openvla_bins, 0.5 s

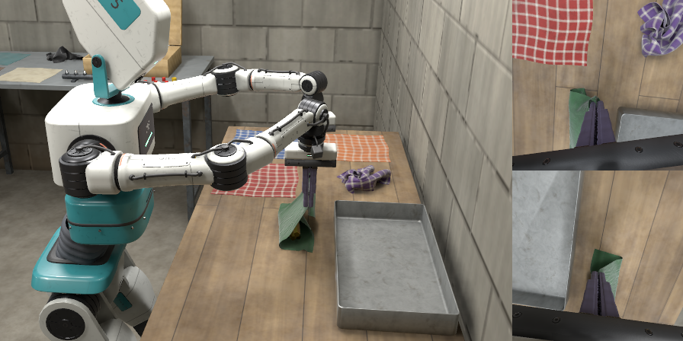R 138 81 1618, 0 86 50, -100 -3 6, 2. L 161 -8 1809, 0 91 41, 99 -7 14, 2. Base. Camera 876, 0 -91 -41

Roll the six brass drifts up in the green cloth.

89 118 132 129 129 128 6 88 121 126 128 128 128 6 128 128 128
